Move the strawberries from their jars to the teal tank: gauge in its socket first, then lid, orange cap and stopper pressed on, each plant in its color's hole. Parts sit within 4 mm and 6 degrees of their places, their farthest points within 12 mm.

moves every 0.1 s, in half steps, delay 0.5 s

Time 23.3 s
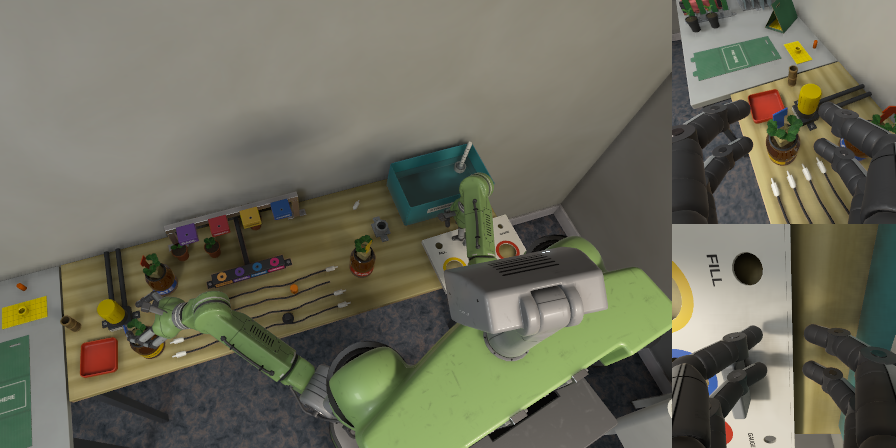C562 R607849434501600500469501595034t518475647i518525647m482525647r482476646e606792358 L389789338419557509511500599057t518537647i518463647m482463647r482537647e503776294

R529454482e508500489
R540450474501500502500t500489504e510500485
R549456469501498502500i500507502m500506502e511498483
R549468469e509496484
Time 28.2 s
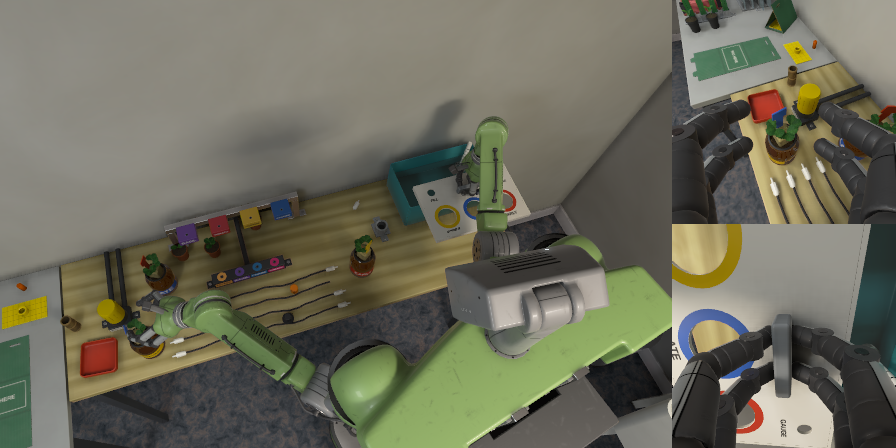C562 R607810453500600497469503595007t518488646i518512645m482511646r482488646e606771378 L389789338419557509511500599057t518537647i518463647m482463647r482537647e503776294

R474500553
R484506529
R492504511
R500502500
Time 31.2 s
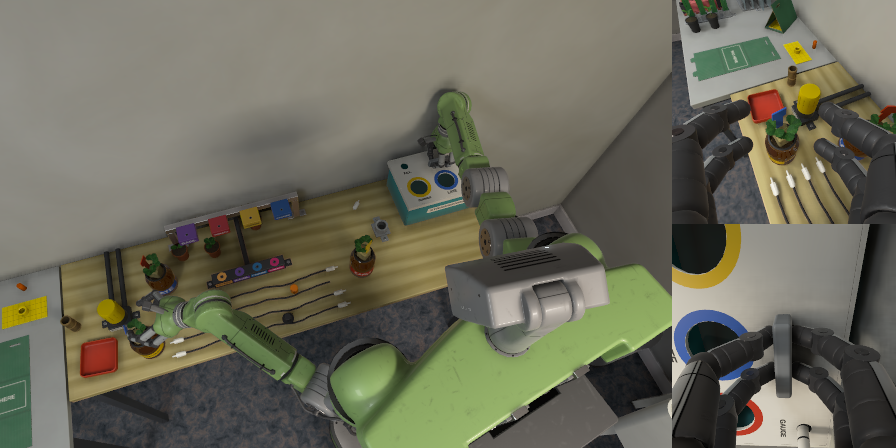C562 R592824484502600496469504595007t518488646i518512645m482511646r482488646e598748410 L389789338418557509511500599057t518537647i518463647m482463647r482537647e503776294

Re499504498
R500556496
R500554496
R500548496e500540487
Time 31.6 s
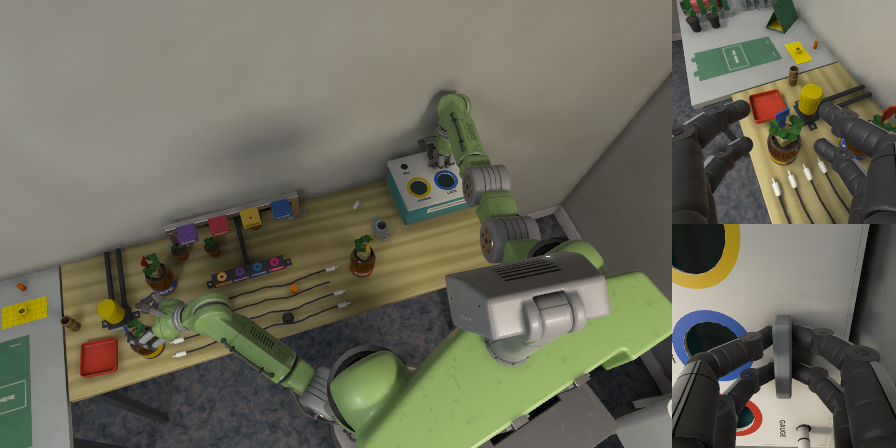C562 R592824484502600498469503595007t519488645i518511645m482511645r482488646e598744413 L389789336419557510511499599057t518537647i518463647m482463647r482537647e503777294

R500540496t500527486m500465478r500538477
R499526494
R499514494
R499506494
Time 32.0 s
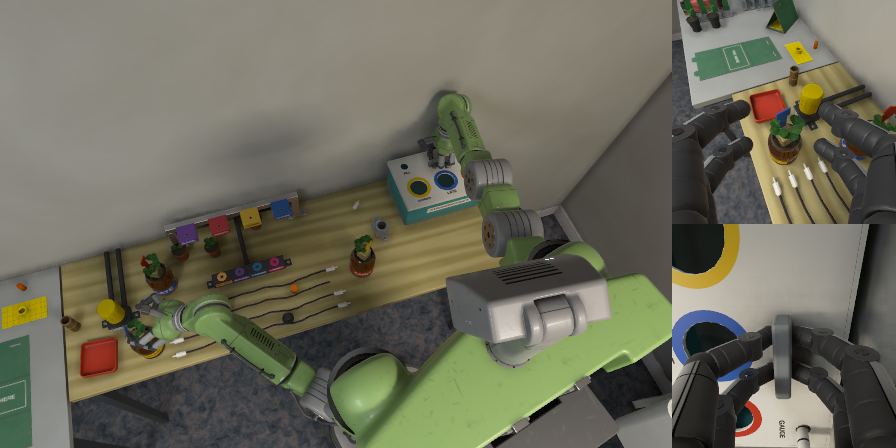C562 R592824484502600498469503595007t519488645i518511645m482511645r482487646e598741414 L389789336419557510511499599057t518537647i518463647m482463647r482537647e503776294

R499502494
R500500496
hold
hold
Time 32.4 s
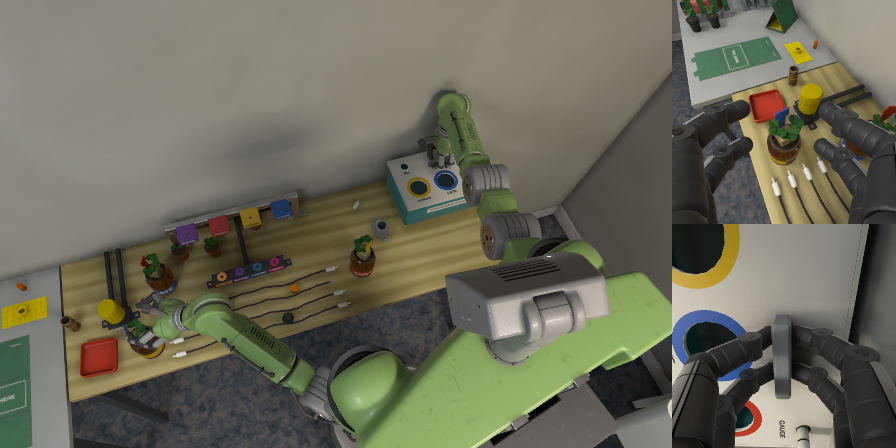C562 R592824484502600497469504595007t519488645i518511645m482511645r482488646e598749411 L389789337419557509511500599057t518537647i518463647m482463647r482537647e503777294

hold
R498502496t500521490i500472485m500472485r500530484
Rt500507497i500490496m500490496r500511496
Rt500499500i500501500m500501500r500500501
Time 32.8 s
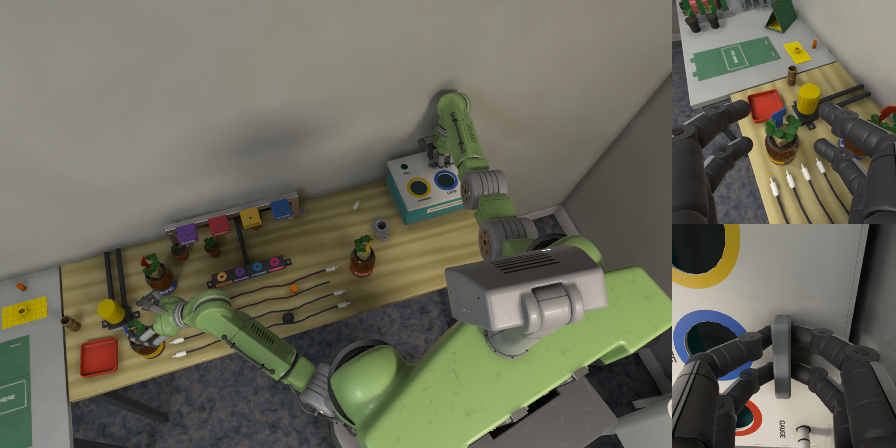C562 R592824484502600496469505595007t519488646i518511645m482511645r482488646e598750410 L389789338419557509511500599057t518537647i518463647m482463647r482537647e503777294

Rt500499500i500501500m500501500r500499500
Rt500499500i500501500m500501500r500499500
Rt500499500i500502500m500502500r500499500
Rt500495499i500506500m500507500r500494499
Rt500487500i500515501m500515501r500487500
Ri500519501m500519500r500484499
Rt500493501i500519501m500519501r500491500
Ri500515501m500515500r500498500
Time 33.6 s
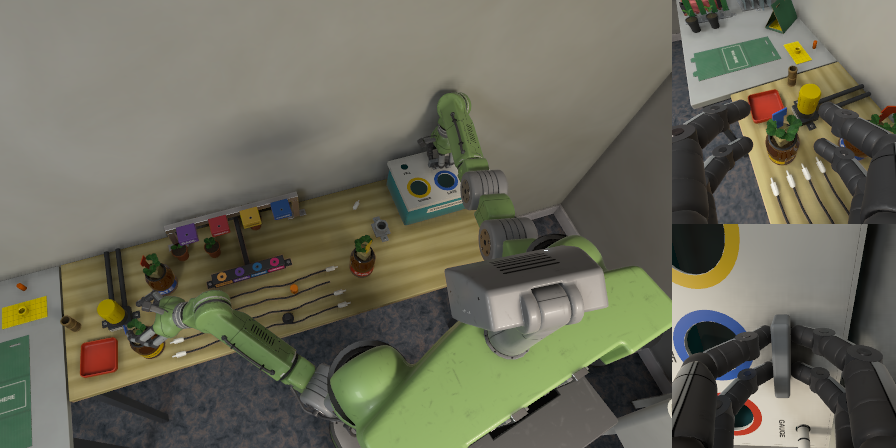C562 R592824484502600496469504595012t519485646i518513645m482513646r482485647e598750410 L389789338419557509511500599057t518537647i518463647m482463647r482537647e503777294

R502504495i500511501m500510501
R502502495i500508502m500506501
R502496495m500503502
R502488495i500504502m500501502
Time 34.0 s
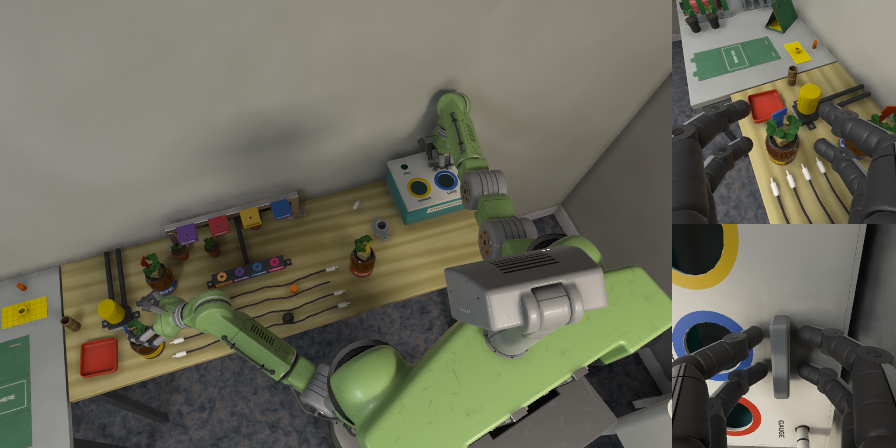C562 R592824484502600496469504595032t519474646i518522645m482522645r482474646e598750410 L389789338419557509511500599057t518537647i518463647m482463647r482537647e503777294

R499472494m500495501e499508494
R492458489501502502500i500494500m500492500e498514492 Le500492500
R477450478500504504500i500492499m500493499e493522483
R461450466500506509500e490524478
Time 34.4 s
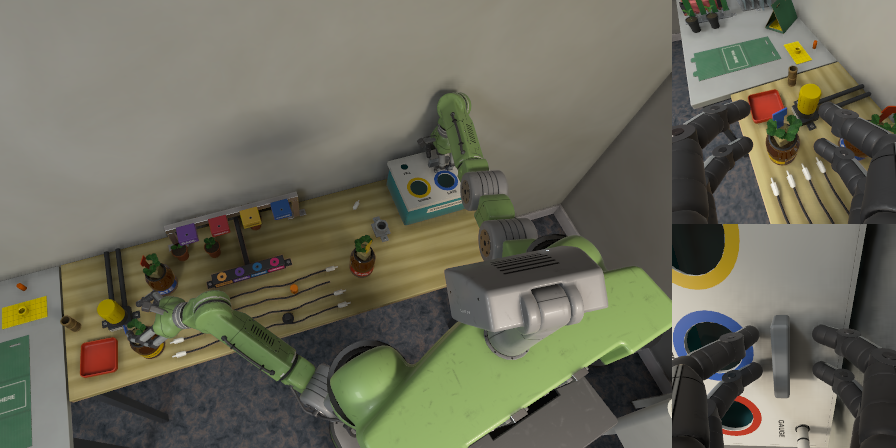C562 R592824484502600497469504595044t519472647i518532645m482535646r482472646e598751410 L389789338419557509511500599057t518537647i518463647m482463647r482537647e503777294

R441464450500508513500i500496500
R425474441500512516500i500498500
R415486432499514519500
R410488431500514521500
